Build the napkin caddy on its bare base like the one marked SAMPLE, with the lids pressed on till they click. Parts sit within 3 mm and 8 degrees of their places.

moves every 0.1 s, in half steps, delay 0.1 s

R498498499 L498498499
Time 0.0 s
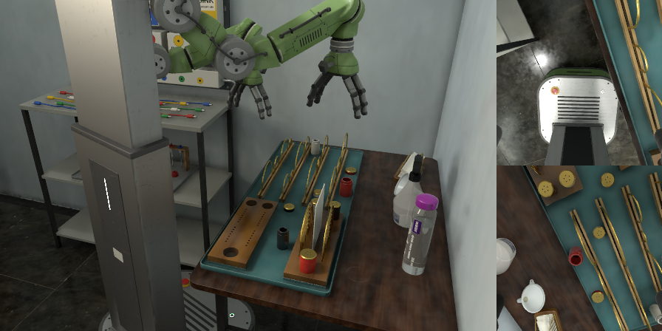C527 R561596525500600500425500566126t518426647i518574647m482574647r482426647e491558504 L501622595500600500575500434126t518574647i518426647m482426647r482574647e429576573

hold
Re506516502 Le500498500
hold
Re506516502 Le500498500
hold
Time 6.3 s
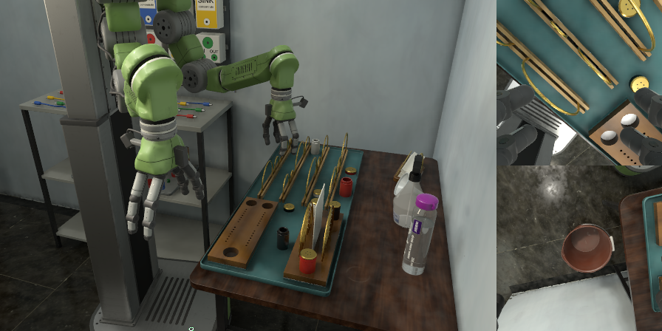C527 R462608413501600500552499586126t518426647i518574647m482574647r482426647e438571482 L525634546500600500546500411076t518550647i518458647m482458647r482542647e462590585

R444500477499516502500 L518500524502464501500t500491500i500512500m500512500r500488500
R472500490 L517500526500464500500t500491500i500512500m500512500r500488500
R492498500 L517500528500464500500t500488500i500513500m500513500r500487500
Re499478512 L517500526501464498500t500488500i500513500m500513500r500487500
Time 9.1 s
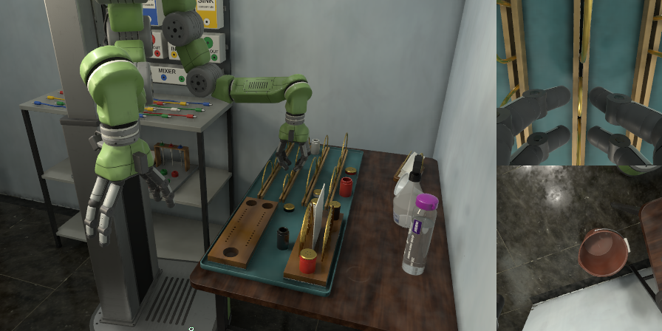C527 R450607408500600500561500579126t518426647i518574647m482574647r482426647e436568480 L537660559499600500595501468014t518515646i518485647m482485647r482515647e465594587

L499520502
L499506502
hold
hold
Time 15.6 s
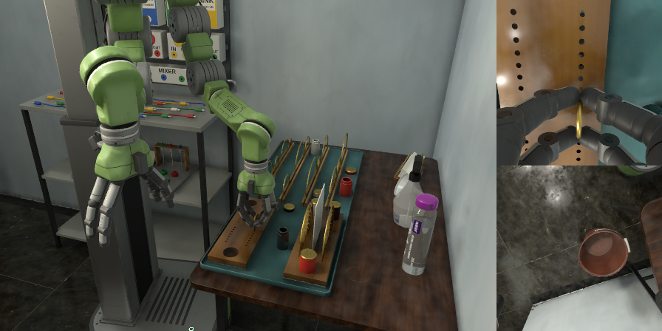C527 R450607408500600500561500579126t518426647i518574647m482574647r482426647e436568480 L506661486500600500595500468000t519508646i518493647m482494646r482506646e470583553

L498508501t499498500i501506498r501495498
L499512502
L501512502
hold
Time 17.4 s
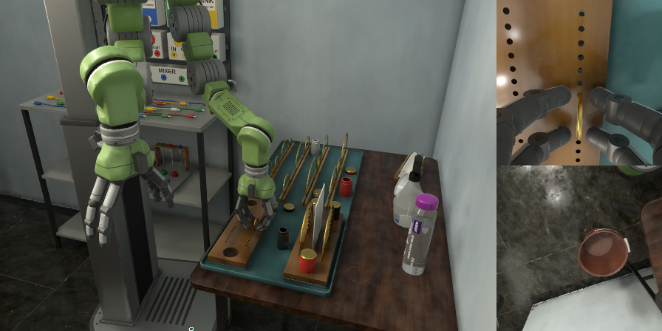C527 R450607408500600500561500579126t518426647i518574647m482574647r482426647e436568480 L506664486500600500595500468014t518515647i518485647m482486647r482514647e471583552

L499464502
L503448518
L508446542
L514450567
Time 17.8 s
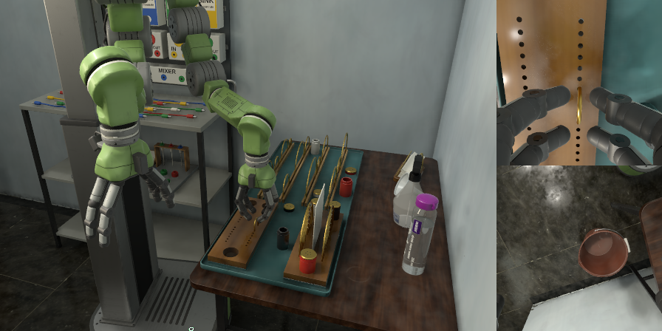C527 R450607408500600501561500579126t518426647i518574647m482574647r482426647e436568480 L507656488500600500595500468015t518515647i518485647m482485647r482515647e470584554

L520460587
L523470599
L524476603
L526480604
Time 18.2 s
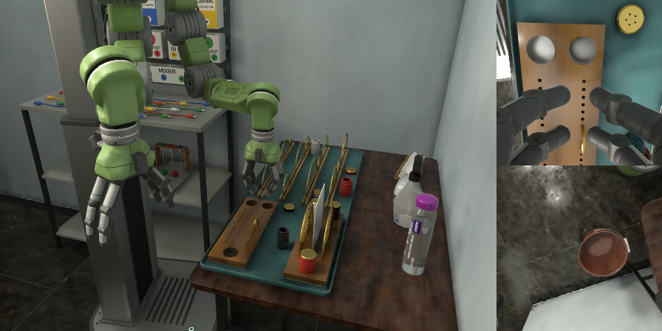C527 R450607408500600501561500579126t518426647i518574647m482574647r482426647e436568480 L511648507500600499595500468015t518515647i518485647m482485647r482515647e466590568

L525484605
L525488605
L525492605
L524492607
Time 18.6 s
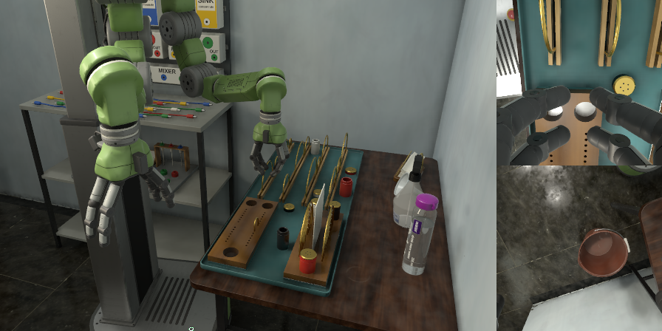C527 R450607408500600501561500579126t518426647i518574647m482574647r482426647e436568480 L517644529500600499595500468015t518515647i518485647m482485647r482515647e462593580

L524494607
L525496605
L524498607
L524500607
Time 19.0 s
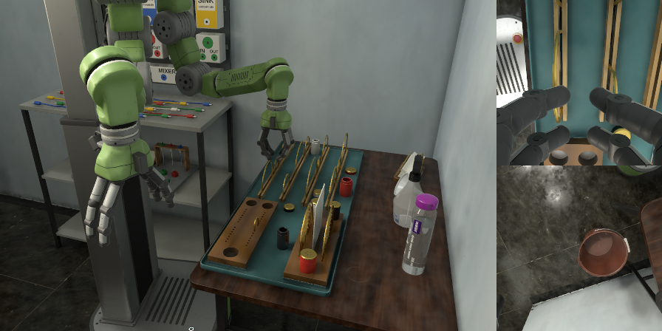C527 R450607408500600501561500579126t518426647i518574647m482574647r482426647e436568480 L523643552500600499595500468015t518515647i518485647m482485647r482515647e457594589

L525502605
L525502605
L524504607
L524506607
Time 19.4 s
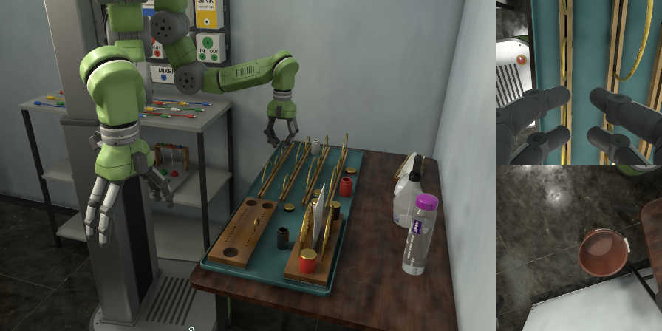C527 R450607408500600501561500579126t518426647i518574647m482574647r482426647e436568480 L528643574500600499595500468015t518515647i518485647m482485647r482515647e454594592

L525508605
L525510605
L525512605
L525516605
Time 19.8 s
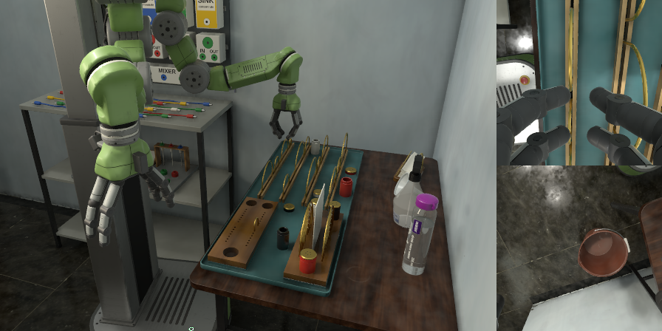C527 R450607408500600500561500579126t518426647i518574647m482574647r482426647e436568480 L534645597500600499595500468015t518515647i518485647m482485647r482515647e457593594

L525520605
L522528600
L520538594
L516548574
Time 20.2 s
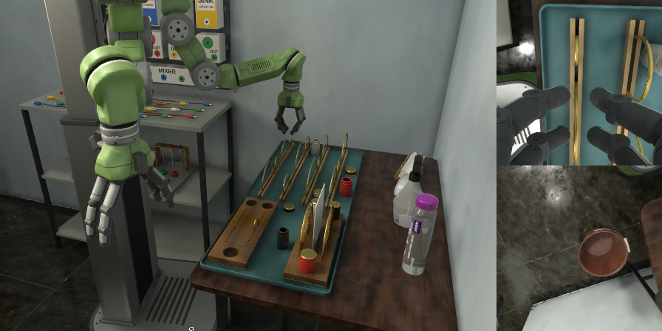C527 R450607408500600500561500579126t518426647i518574647m482574647r482426647e436568480 L539651619499600499595500468015t518515647i518485647m482485647r482515647e464593598

L508558542
L503560518
L500552506
L498536501
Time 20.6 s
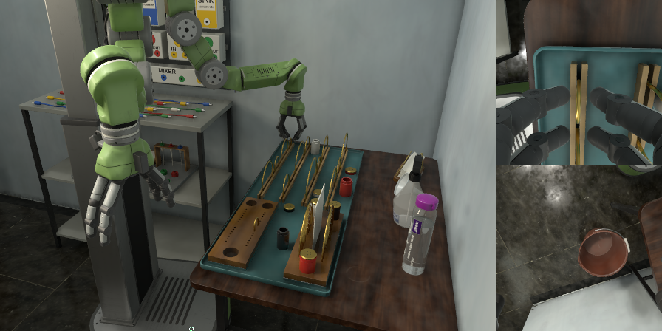C527 R450607408500600500561500579126t518426647i518574647m482574647r482426647e436568480 L541663627499600499595501468015t518515647i518485647m482485647r482515647e469592602

hold
hold
hold
hold
Lt500495500i500506500m500505500r500495500
